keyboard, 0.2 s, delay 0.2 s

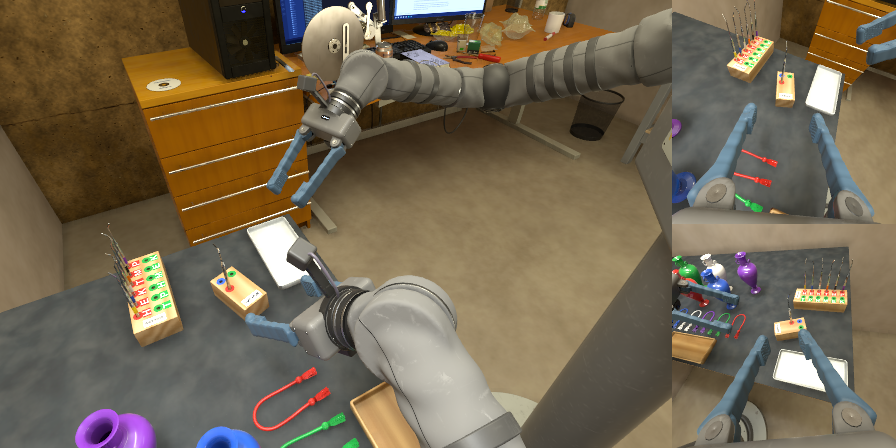R -88 403 553, -54 56 -63, -75 2 66, 46. L -79 457 349, -56 60 57, 72 1 70, 84. Camera 586, -1 66 76, 100 1 0

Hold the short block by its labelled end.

R> a18 f20 s17 L> a13 f19 w15
